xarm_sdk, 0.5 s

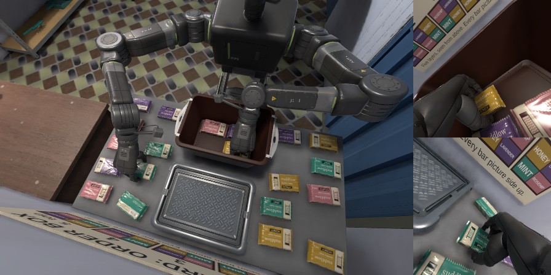R 682 -262 23, 0 0 -100, 100 3 0, 36, tips 15 12 125, 15 81 126, 6 44 74, -10 40 66, -22 39 59. L 521 48 27, 0 0 -100, -100 0 0, 38, tips 16 -10 124, 15 -82 125, 6 -45 62, -10 -43 56, -22 -42 51. Base. Camera 782 39 666, -40 -15 -90, -27 96 -4
right.set_servo_cartesian([681.8, -262.3, 23.2, 179.9, -0.1, 91.9])
right.set_gripper_position(316)
right.move_thumb(14.5, 11.9, 124.6)
right.move_index(14.7, 81.5, 125.7)
right.move_middle(6.1, 43.6, 74.1)
right.move_ring(-9.9, 40.1, 66.0)
right.move_little(-21.5, 39.2, 59.3)
left.set_servo_cartesian([520.5, 48.4, 27.3, -179.9, 0.2, -89.8])
left.set_gripper_position(338)
left.move_thumb(15.9, -10.2, 124.3)
left.move_index(15.1, -81.8, 125.4)
left.move_middle(6.5, -45.1, 62.3)
left.move_ring(-10.0, -42.8, 56.1)
left.move_little(-22.1, -42.0, 50.7)
base.move(0.0, 0.0, 0.0)

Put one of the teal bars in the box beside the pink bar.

right.set_servo_cartesian([681.8, -262.9, 68.1, 179.9, -0.1, 91.9])
right.set_gripper_position(164)
right.move_thumb(16.2, 40.9, 118.3)
right.move_index(17.6, 53.3, 119.5)
right.move_middle(6.1, 43.7, 68.3)
right.move_ring(-9.8, 40.0, 60.3)
right.move_little(-20.5, 40.3, 55.1)
left.set_servo_cartesian([521.3, 49.9, 123.9, -179.9, 0.2, -89.8])
left.set_gripper_position(356)
left.move_thumb(14.9, -9.3, 124.3)
left.move_index(15.1, -83.4, 125.4)
left.move_middle(6.5, -44.4, 68.9)
left.move_ring(-10.0, -41.3, 60.1)
left.move_little(-21.6, -39.9, 55.3)
base.move(0.0, 0.1, 0.0)
